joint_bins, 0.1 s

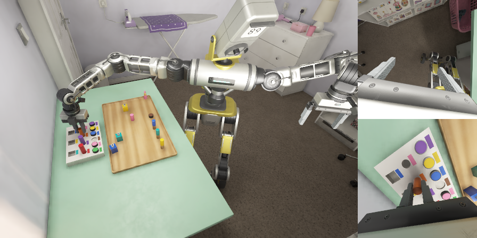R joints 74 95 -88 69 -83 76 -41, 285 -665 68, 2 0 -100, -24 97 -1, 20. L joints 20 110 5 120 120 -102 31, 281 376 295, 0 0 -100, 0 -100 0, 110. Torso joints 339. Base. Camera 892 -83 781, -74 -10 -67, -15 99 3

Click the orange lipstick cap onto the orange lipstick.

131 131 134 132 124 136 130 0 131 127 126 128 127 127 128 255 128 128 128 128
